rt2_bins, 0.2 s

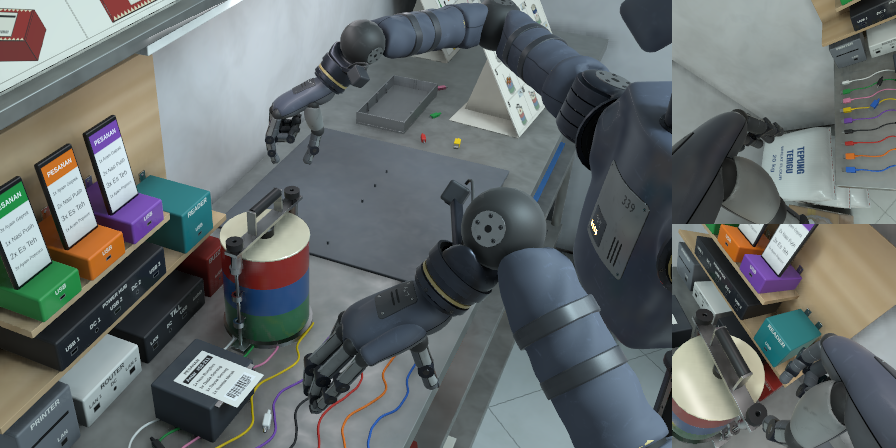R 534 -345 293, 8 12 -99, 100 2 8, 23, tips 15 20 124, 15 74 126, 6 43 74, -10 40 65, -21 39 60. L 475 270 375, 0 0 -100, -100 0 0, 96, tips 15 12 123, 21 -106 124, 4 -106 125, -13 -107 122, -28 -104 102. Base. Camera 575 861 973, -8 -82 -56, -100 8 2

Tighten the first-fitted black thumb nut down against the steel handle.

0 128 128 103 127 127 139 192 128 128 128 128 128 128 128 128 128 128 128 128 128 128 128 128 128 128 128 128 128 0 128 128 128 128 128 128 128 128 128 128 128 128 128 128 128 128 128 128
